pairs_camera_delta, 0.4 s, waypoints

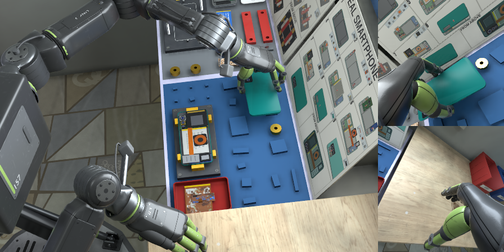R -34 221 1214, 9 61 79, 97 11 -20, 96, tips 15 -12 123, 21 106 124, 4 106 125, -13 107 122, -28 104 102. L 178 -97 1582, 10 61 78, -99 13 2, 75, tips 15 -3 124, 24 -94 128, 6 -92 125, -10 -42 58, -21 -40 53. Base. Camera 1264, -9 -61 -79

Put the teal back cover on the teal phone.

R: position x=+0 y=+0 z=+0 rotation rx=-0.1 ry=+0.1 rz=+0.0 | L: position x=-127 y=+73 z=-51 rotation rx=+0.1 ry=+0.5 rz=+0.9 grip=-14 thumb thumb_x=+1 thumb_y=-4 thumb_z=+0 index index_x=+0 index_y=-3 index_z=-2 middle middle_x=+0 middle_y=+4 middle_z=+0 ring ring_x=+0 ring_y=+0 ring_z=+0 little little_x=+0 little_y=+0 little_z=+0 | base forward=+0 left=+0 turn_left=+0.0
